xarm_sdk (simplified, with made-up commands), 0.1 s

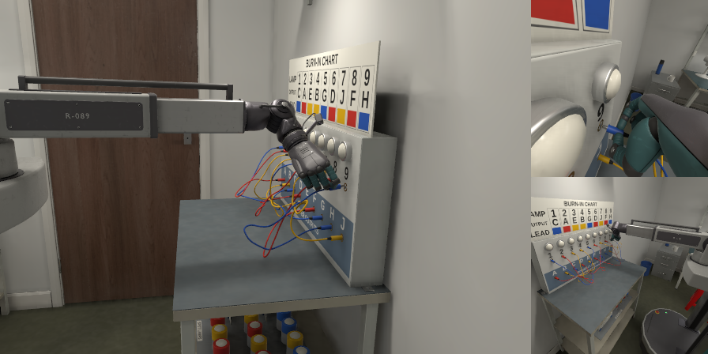R 809 -80 222, 48 -5 -87, -8 -100 1, 0, tips 18 38 105, 22 57 104, 7 32 70, -8 29 63, -17 31 56. Base. Camera 415 -907 469, 26 94 -23, 97 -26 2
arm.set_servo_cartesian([808.9, -79.7, 221.6, 179.4, -29.0, -4.6])
arm.set_gripper_position(0)
arm.move_thumb(17.7, 37.8, 104.9)
arm.move_index(21.6, 56.8, 103.5)
arm.move_middle(6.9, 32.3, 69.5)
arm.move_ring(-7.6, 28.9, 63.2)
arm.move_little(-16.9, 30.9, 55.6)
base.move(0.0, 0.0, 0.0)

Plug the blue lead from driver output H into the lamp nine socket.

arm.set_servo_cartesian([812.1, -80.2, 221.5, 179.3, -28.0, -4.9])
arm.move_thumb(18.7, 48.1, 98.5)
arm.move_index(21.2, 48.5, 98.9)
arm.move_middle(6.7, 32.5, 70.3)
arm.move_ring(-7.7, 28.6, 62.5)
arm.move_little(-16.3, 30.9, 55.8)
base.move(0.1, 0.0, 0.0)
